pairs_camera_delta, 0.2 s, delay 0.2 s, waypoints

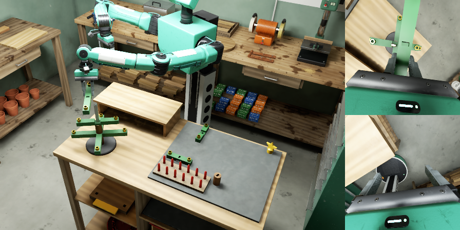R -407 -388 2082, -2 78 62, -68 -47 56, 110. L -426 -110 1695, 1 93 36, -100 4 -8, 29. Base. Camera 1319, 2 -78 -62

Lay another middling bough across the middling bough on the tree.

R: position x=+1 y=+0 z=-1 rotation rx=+0.0 ry=-0.1 rz=+0.1 | L: position x=-8 y=+13 z=+7 rotation rx=-0.4 ry=-1.3 rz=-0.6 grip=-29 | base forward=+0 left=+0 turn_left=+0.0
